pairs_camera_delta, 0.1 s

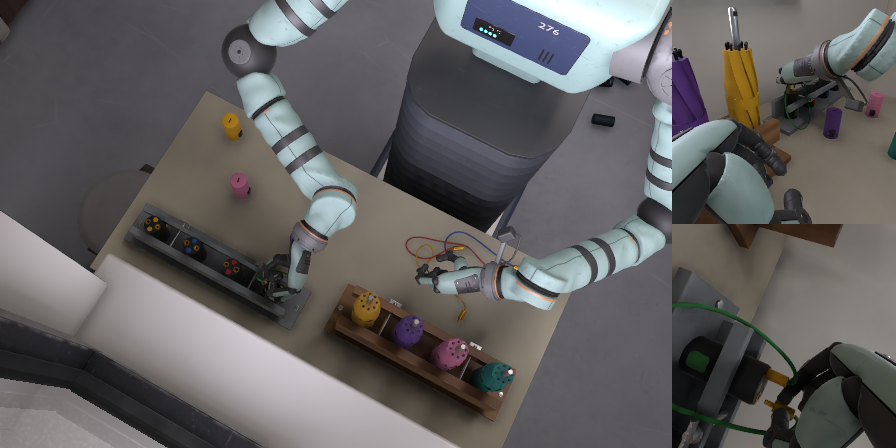R -131 108 1233, -85 29 43, 17 94 -29, 0, tips 13 31 90, 15 47 92, 5 37 56. L 168 67 1238, -39 -38 84, 85 -50 17, 8, tips 15 -25 90, 15 -54 91, 5 -36 62. Base. Camera 1312, 2 -28 -96

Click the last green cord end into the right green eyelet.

R: position x=+1 y=+2 z=+4 rotation rx=+0.8 ry=-1.1 rz=+0.9 thumb thumb_x=+1 thumb_y=+3 thumb_z=-1 index index_x=+0 index_y=-2 index_z=-1 middle middle_x=+0 middle_y=+0 middle_z=+0 | L: position x=+0 y=+0 z=+0 grip=+1 thumb thumb_x=+0 thumb_y=+0 thumb_z=+0 index index_x=+0 index_y=+0 index_z=+0 middle middle_x=+0 middle_y=+0 middle_z=+0 | base forward=+0 left=+0 turn_left=+0.0
